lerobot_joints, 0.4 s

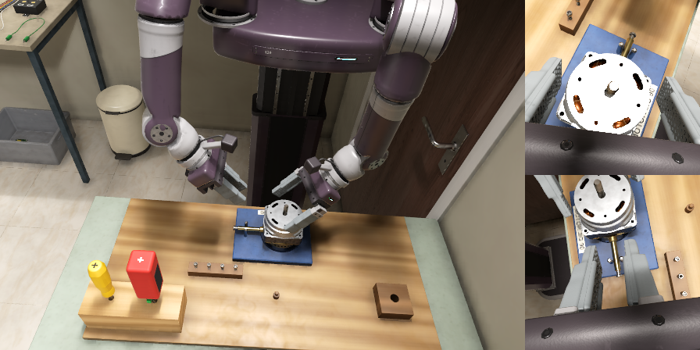R joints 18 24 82 59 59 46 20, 360 -141 191, 1 64 -77, 100 -3 0, 25. L joints -15 58 44 90 129 52 -13, 353 -33 135, 18 -69 -70, -97 -25 0, 94. Torso joints 975. Base. Camera 867 -122 800, -68 4 -73, -2 100 7
{"right_j1.pos": 17.6, "right_j2.pos": 23.7, "right_j3.pos": 82.2, "right_j4.pos": 59.3, "right_j5.pos": 58.8, "right_j6.pos": 45.6, "right_j7.pos": 20.4, "right_grip.pos": 26, "left_j1.pos": -15.2, "left_j2.pos": 58.2, "left_j3.pos": 43.9, "left_j4.pos": 90.0, "left_j5.pos": 128.9, "left_j6.pos": 52.2, "left_j7.pos": -13.5, "left_grip.pos": 100, "t1.pos": 975.2, "forward.pos": 0.0, "left.pos": 0.0, "turn_left.pos": 0.0}

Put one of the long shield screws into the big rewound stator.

{"right_j1.pos": 4.7, "right_j2.pos": 37.5, "right_j3.pos": 69.5, "right_j4.pos": 56.0, "right_j5.pos": 47.5, "right_j6.pos": 26.5, "right_j7.pos": 41.6, "right_grip.pos": 23, "left_j1.pos": -3.2, "left_j2.pos": 48.6, "left_j3.pos": 44.4, "left_j4.pos": 100.3, "left_j5.pos": 112.0, "left_j6.pos": 48.8, "left_j7.pos": -18.0, "left_grip.pos": 100, "t1.pos": 975.1, "forward.pos": 0.1, "left.pos": 0.1, "turn_left.pos": 0.0}
